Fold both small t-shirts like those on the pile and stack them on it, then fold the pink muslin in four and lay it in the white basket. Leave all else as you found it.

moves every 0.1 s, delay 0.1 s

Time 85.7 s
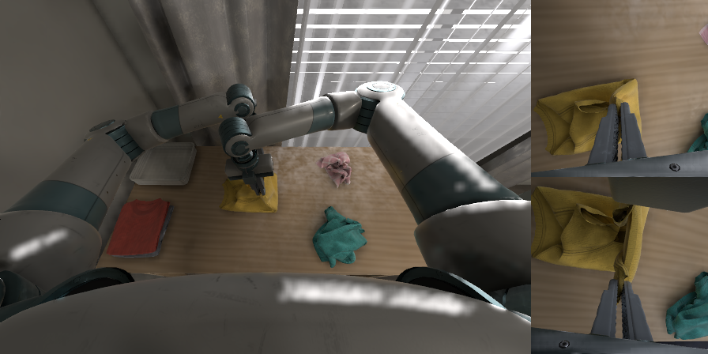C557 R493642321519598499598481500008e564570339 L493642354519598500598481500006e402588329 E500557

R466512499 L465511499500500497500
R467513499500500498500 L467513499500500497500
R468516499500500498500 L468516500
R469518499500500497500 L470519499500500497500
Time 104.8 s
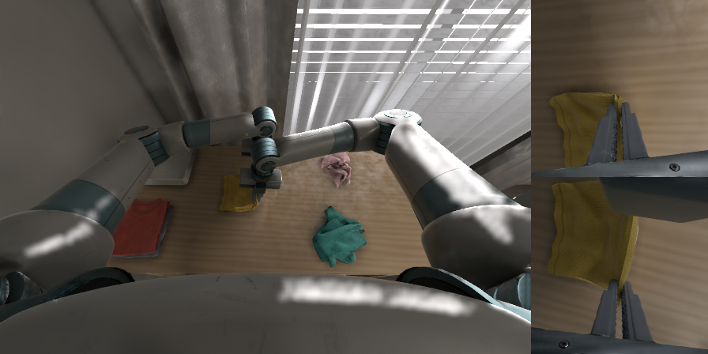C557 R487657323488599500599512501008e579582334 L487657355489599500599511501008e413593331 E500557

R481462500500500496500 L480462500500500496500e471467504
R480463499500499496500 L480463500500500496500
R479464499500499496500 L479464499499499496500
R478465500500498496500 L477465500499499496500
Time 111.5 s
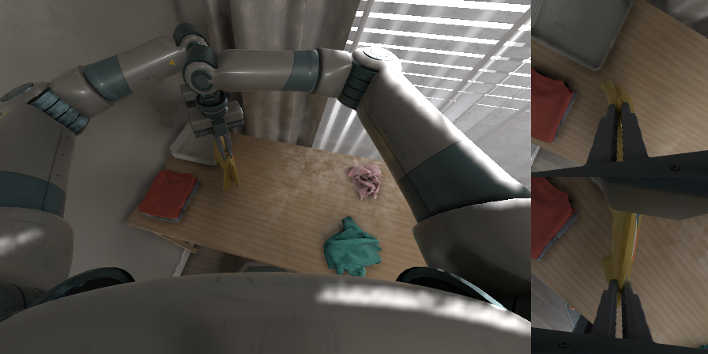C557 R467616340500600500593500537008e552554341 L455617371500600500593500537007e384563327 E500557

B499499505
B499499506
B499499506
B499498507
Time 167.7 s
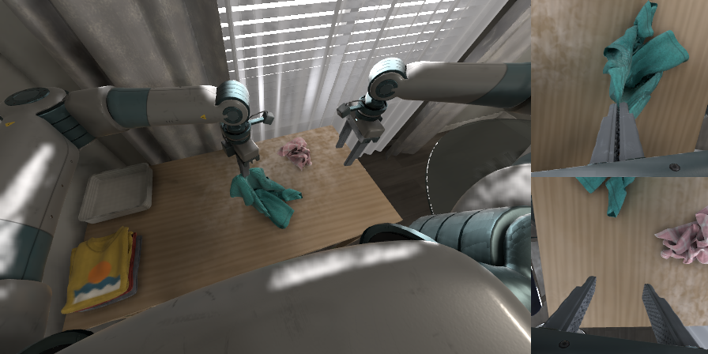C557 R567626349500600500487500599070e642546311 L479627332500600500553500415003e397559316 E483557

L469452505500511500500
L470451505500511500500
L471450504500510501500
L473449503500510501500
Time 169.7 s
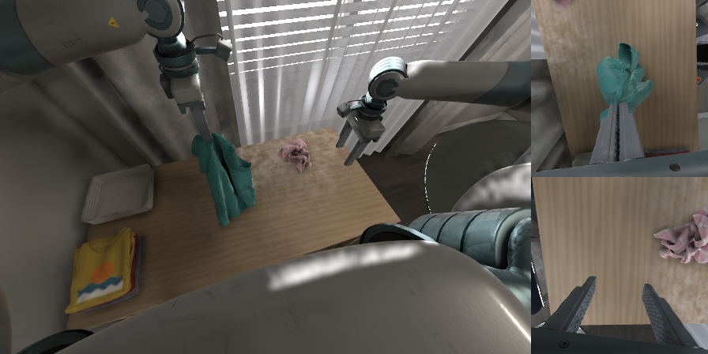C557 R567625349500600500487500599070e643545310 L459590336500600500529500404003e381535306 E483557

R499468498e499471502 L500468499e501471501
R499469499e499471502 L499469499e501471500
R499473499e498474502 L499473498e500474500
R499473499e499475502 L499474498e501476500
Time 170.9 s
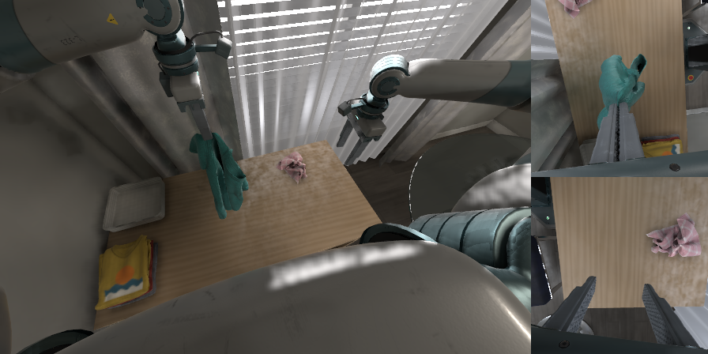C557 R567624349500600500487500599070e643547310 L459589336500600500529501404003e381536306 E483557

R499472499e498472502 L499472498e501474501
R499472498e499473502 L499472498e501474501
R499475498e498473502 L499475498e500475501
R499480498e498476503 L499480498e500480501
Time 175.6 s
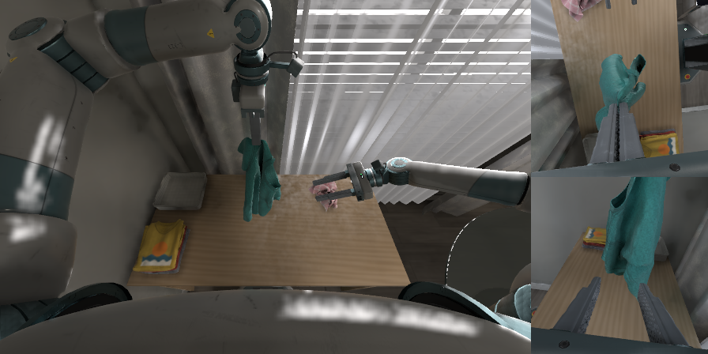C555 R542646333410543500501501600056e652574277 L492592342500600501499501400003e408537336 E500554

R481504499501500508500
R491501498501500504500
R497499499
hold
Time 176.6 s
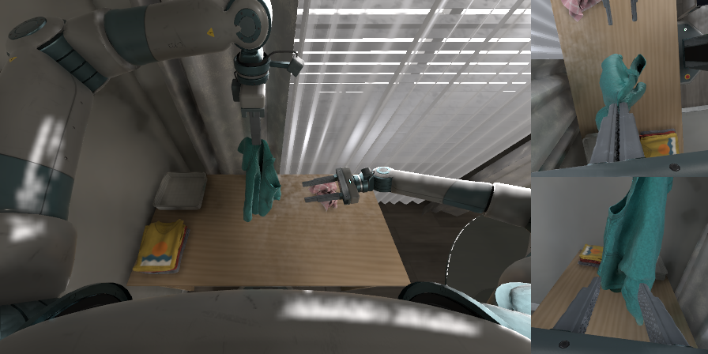C555 R534648333405531500500500600056e649585278 L492591342500600500499500400003e408536336 E500554

R486496483500508499500e506505483
R482495478500511499496e507508478
R480494475500513499500e507509476
R479494475500515499500e506509477
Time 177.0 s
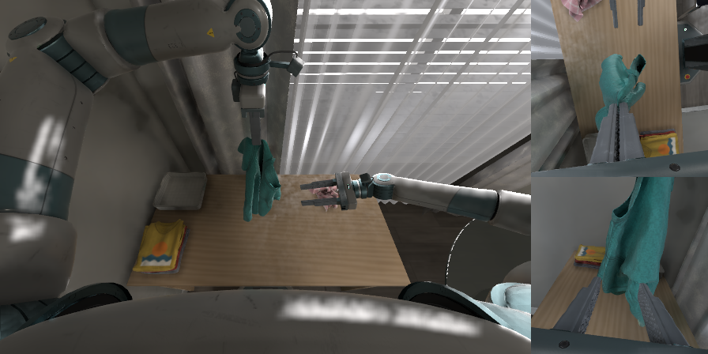C555 R530647329406532508508500600053e650586273 L492592342500600500499500400003e408537336 E500554

R478494477500516499500e503509483
R477495479500517499494e500509490
R475495481499518499500e497507502
R475495483500519500500e491508513
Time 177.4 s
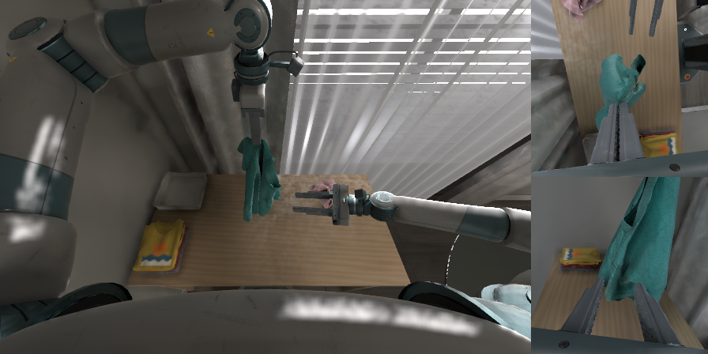C555 R523646321409533525527500596046e652588267 L492591342500600501499501400003e408537336 E500554

R476496488500520499500e486513520
R477497493500519499500e481521522
R474500497500514499500e477526525
R471504500e474526527
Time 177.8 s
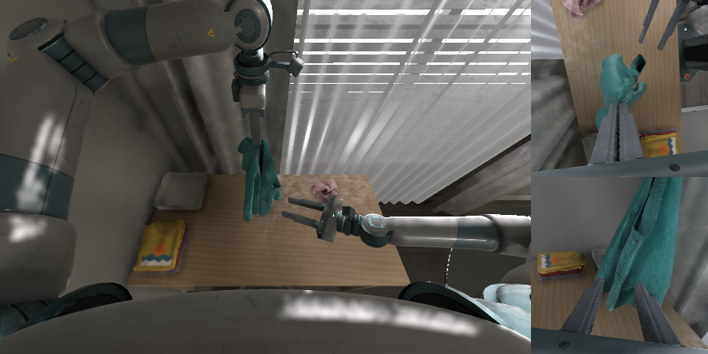C555 R515645317418534546549500587046e648593272 L492592342500600500499500400003e408537336 E500554

R469507506500503500500e473524528
R470509511e473520527
R473512516e475517525
R477512519e477512523
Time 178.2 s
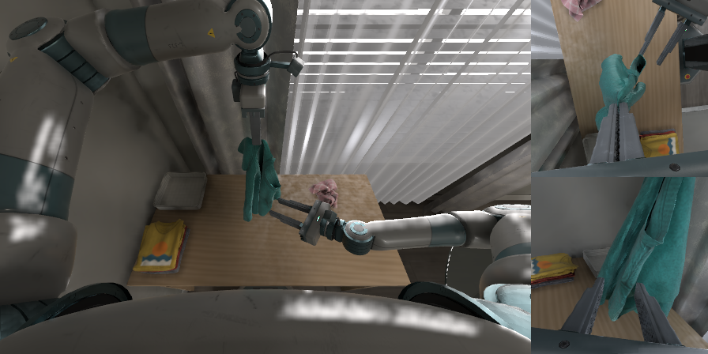C555 R505647319421534551554500584046e639602281 L492592342500600501499501400003e408537336 E500554

R482511519e482508519
R488508516e487505513
R493505509e493502508
Re497501504
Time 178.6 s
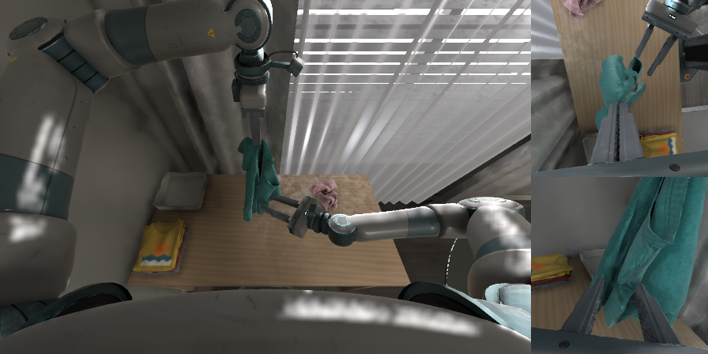C555 R498651325421534551554500584046e633606287 L492592342500600501499501400003e408537336 E500554

hold
hold
hold
R499499499
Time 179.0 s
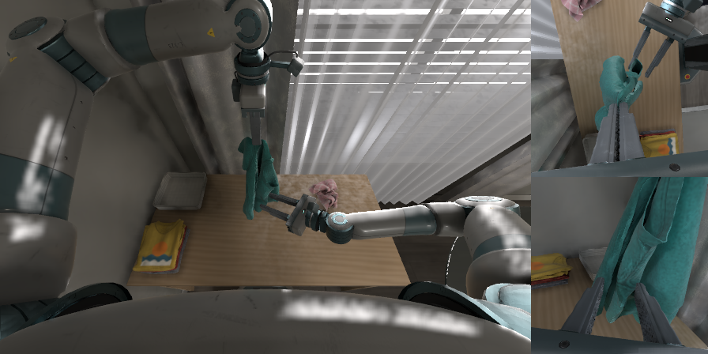C555 R498651326421534551554500584046e632606288 L492591342500600501499501400003e408536336 E500554

hold
hold
hold
hold
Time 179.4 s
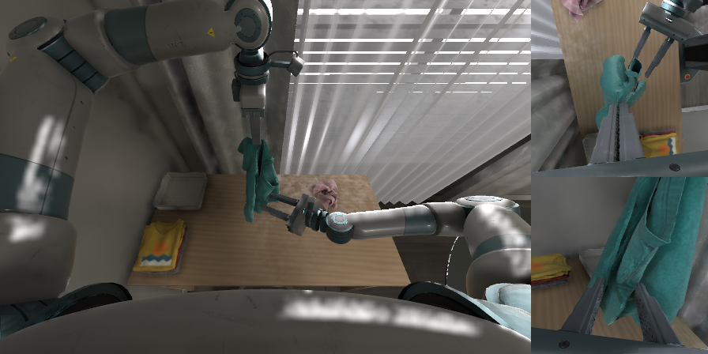C555 R498651327421534551554500584046e632606288 L492591342500600501499501400003e408536336 E500554

hold
hold
hold
hold
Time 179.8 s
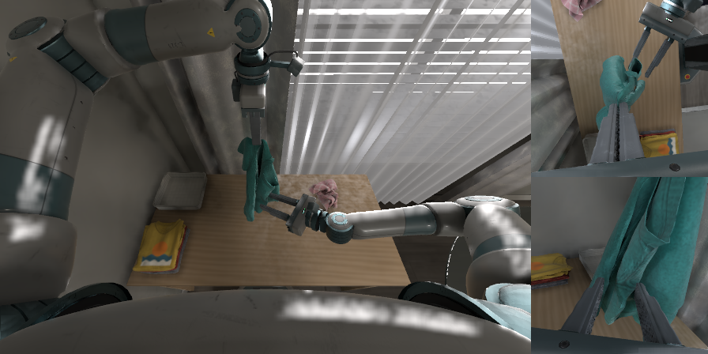C555 R498651327421534551554500584046e632606288 L492591342500600501499501400003e408536336 E500554

hold
hold
hold
hold
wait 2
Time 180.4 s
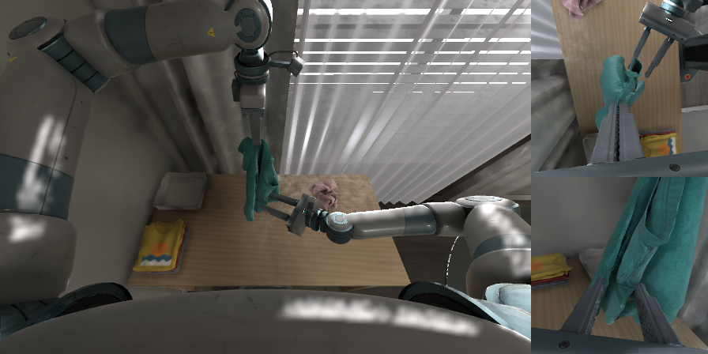C555 R498651327421534551554500584046e632606288 L492591342500600501499501400003e408536336 E500554

hold
hold
R498500500500500500493
R498500502500500500484
R497500503
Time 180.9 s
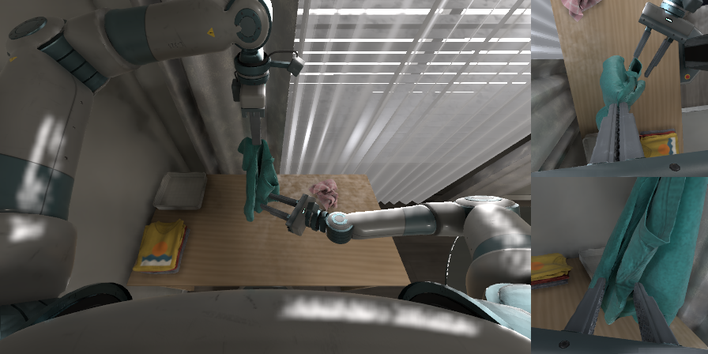C555 R497652327421534551554500584031e632606288 L492591342500600501499501400003e408536336 E500554

R498500504500500499490
R498500503
R499500503500500500490
hold
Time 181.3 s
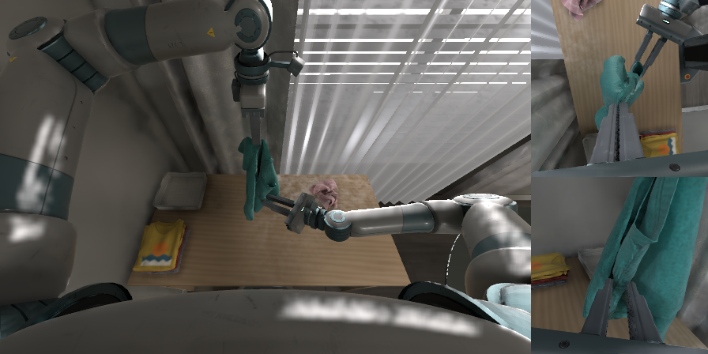C555 R497652328421535551554500584011e631605290 L492591342500600501499501400003e408536336 E500554

R500500501500500500497
hold
R500499500500500500495
hold
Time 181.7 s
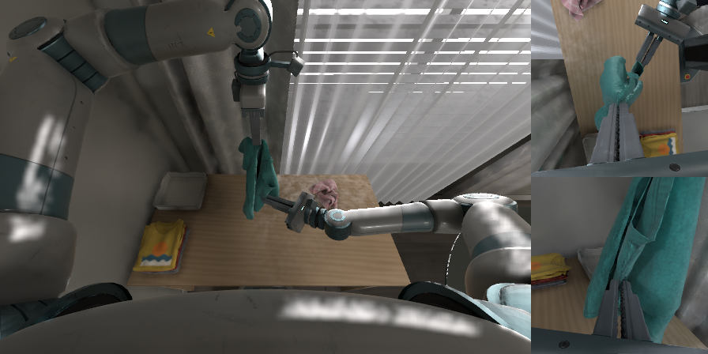C555 R497652329421534551554500584002e631605290 L492591342500600501499501400003e408536336 E500554

hold
hold
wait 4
R503498499500497499500 L498499499
R507497500500493497500 L497499499
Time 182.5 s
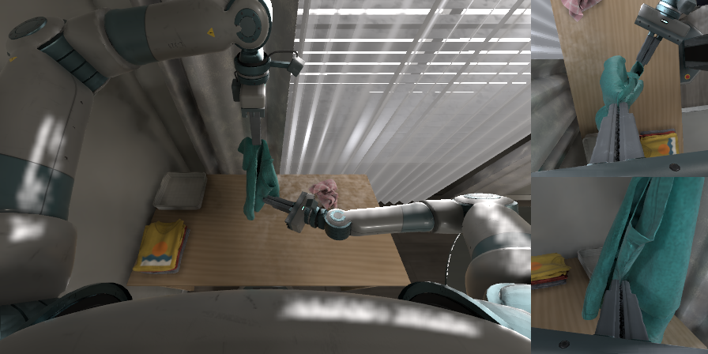C555 R497652329421535550554500584002e632605290 L492591342500600501499501400003e408536336 E500554

R513495502499488496500e512459517 L495500499
R517493504498484495500e513445522 L494502499
R520490506498482494500e511438524 L492503500500499500500
R520489506498481493500e509439522 L491503501
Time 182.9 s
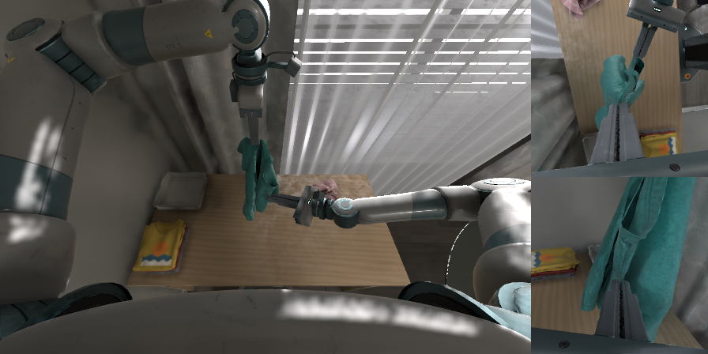C555 R502650330416538539542499591002e635595293 L491592342500600501499501400003e407537336 E500554

R520487506498481493500e506443519 L490504501
R520486507497482493500 L490504501
R521484508497485490500 L488505501
R522483510498488488500 L487506502
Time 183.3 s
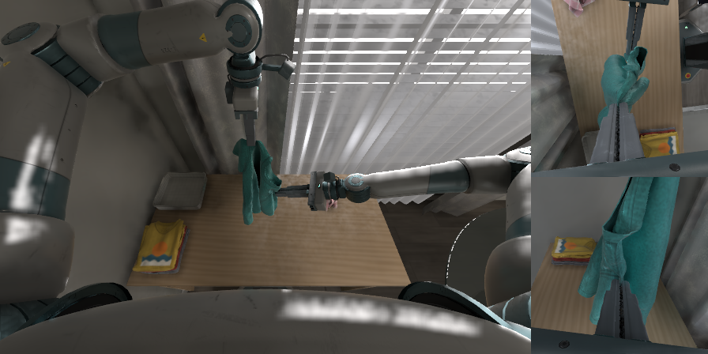C555 R509646333413546519521499598002e638574299 L488594343500600500500500400003e404538335 E500554

R523480513499489485500e488431523 L484507504
R523477516499490484500e486431518 L481509505
R523474517499490482500e483435515 L479510506
R521472517499491482500e483441511 L479511506
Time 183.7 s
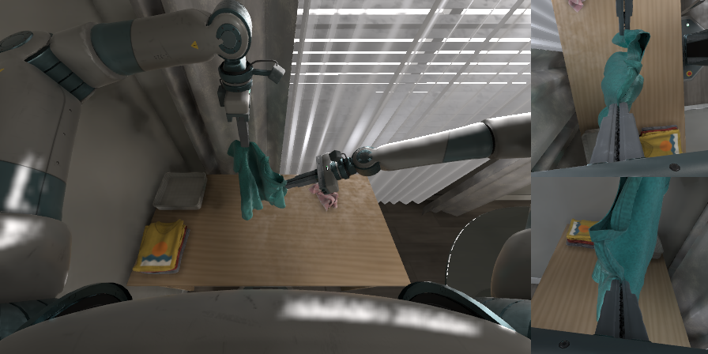C555 R518639337420560507508499600002e636552306 L482597345500600500500500400003e400540334 E500554

R517472516499493481500e479444511 L480511506
R514473515499496480500e473444512 L480510507500500500500
R512473515500498480500e469442511 L480510507
R511473515500500480500e468447509 L479511507
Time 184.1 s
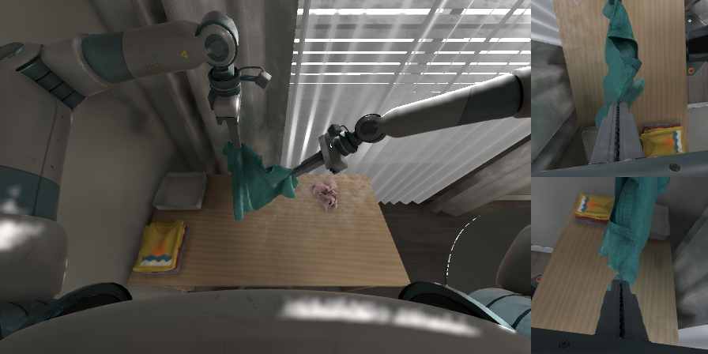C555 R525629344437578500500500600002e627526310 L475601348500600500500500400003e392544331 E500554

R509473514500500480500e468454508 L480511507
R508473513500500479500e469461507 L482510507
R507474512500500479500e468467508 L486508507
R506476512501500480500e468473508 L488506507
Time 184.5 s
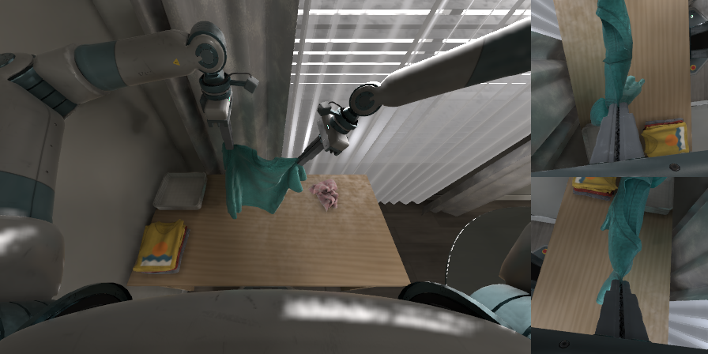C555 R528621349455590500500500600002e619513311 L469605351500600500500500400003e388546329 E500554

R505478512501500480500e468478510 L490505507
R504479511501500480500e467483511 L491505507
R503480510500500480500e466487513 L492504508
R501482509500500481500e465491514 L493504507
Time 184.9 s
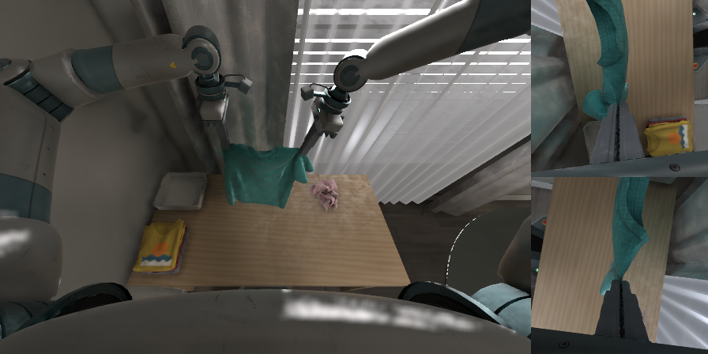C555 R530612354481598501500499600002e606503315 L466607354500600500500500400003e385548327 E500554

R500485508500500483500e468494514 L495502506
R500488506500500486500e472497512 L497501505
R500492502500500491500e481500509
R500496500e490502505
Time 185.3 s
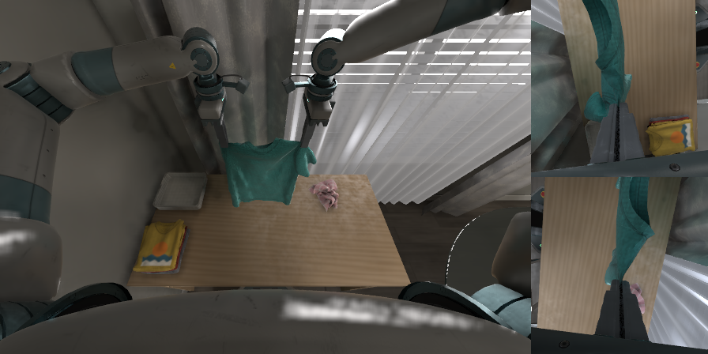C555 R531608356498600500500500600002e598500318 L464608356500600500500500400003e385549327 E500554

Re496503503 L501499499
L501499499500500500500
hold
hold
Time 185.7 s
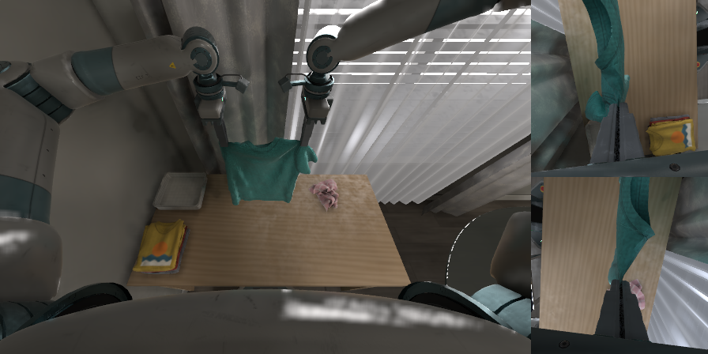C555 R530608356500600500500500600002e596500318 L464608356500600500500500400003e385549327 E500554

hold
L500499498
L501499498
hold
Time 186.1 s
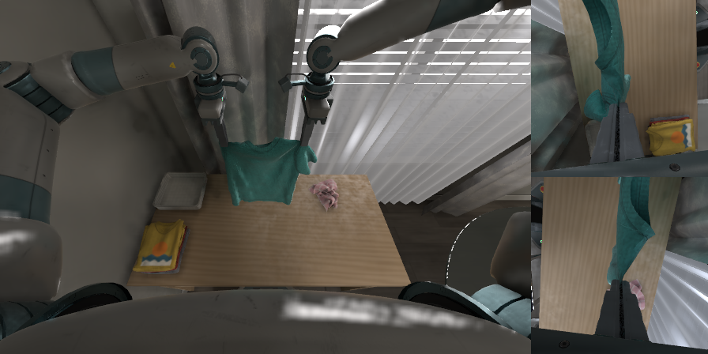C555 R530608356500600500500500600002e596500318 L464608356500600500500500400003e385549327 E500554

hold
hold
hold
hold
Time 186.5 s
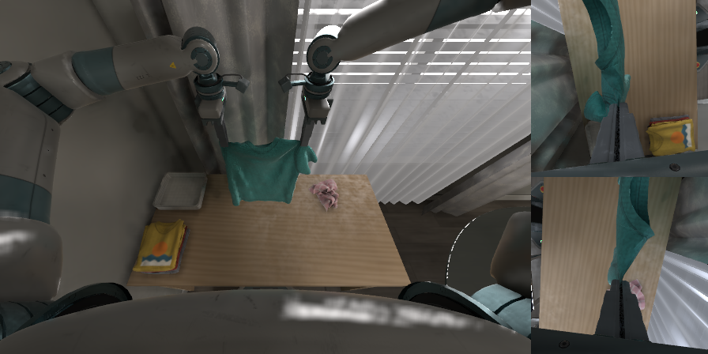C555 R530608356500600500500500600002e596500318 L464608356500600500500500400003e385549327 E500554

hold
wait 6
R501500506e502513507 L499500506
R501502514e504521511 L499502514
R502504526e501525514 L499504526
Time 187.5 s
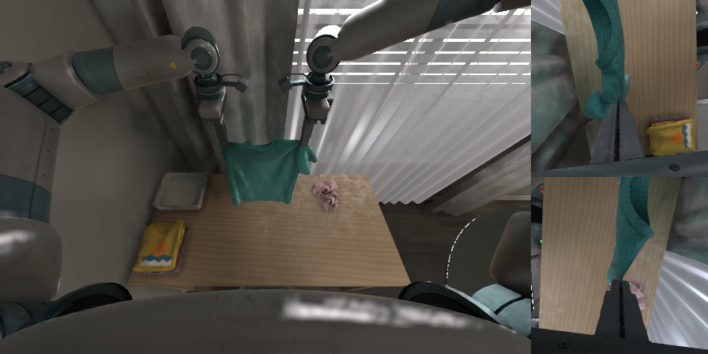C555 R530608358500600500500500600002e597503320 L464608358500600500500500400003e385549328 E500554

R503506534 L499505534
R503507539 L498506539
R502507540 L497506540
R502506540501500499500 L497506540
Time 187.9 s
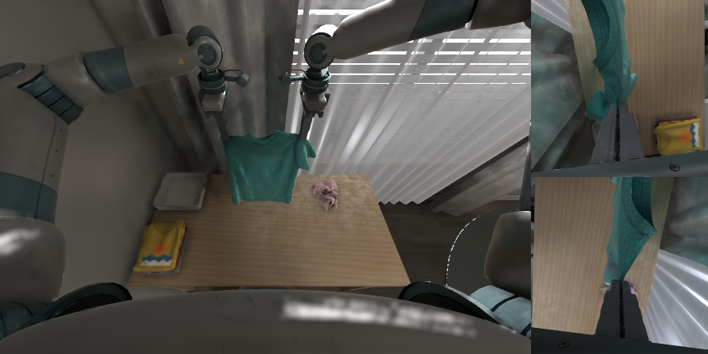C555 R531610368500600499500501600002e596509323 L464610368500600499500499400003e388550329 E500554

R502505540e481519515 L497506540
R502505540e480519514 L497506540
R503506540e479521515 L497506540
R503506540e478523515 L497506540
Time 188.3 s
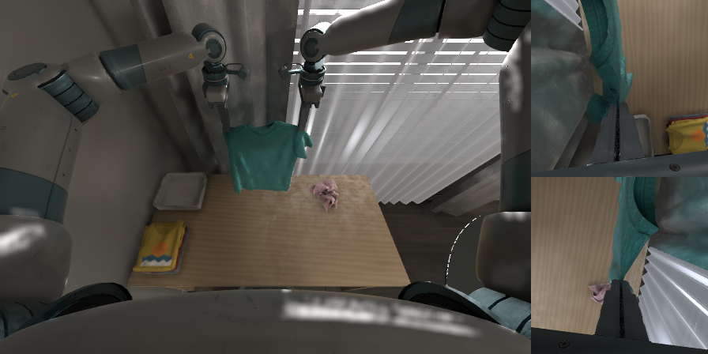C555 R532613382501600500500500600002e591515328 L463613382500600499500499400003e394551332 E500554

R503507539e477524515 L498505539
R502506533e478522513 L498504533
R502504525 L499503525
R501501514 L499501514
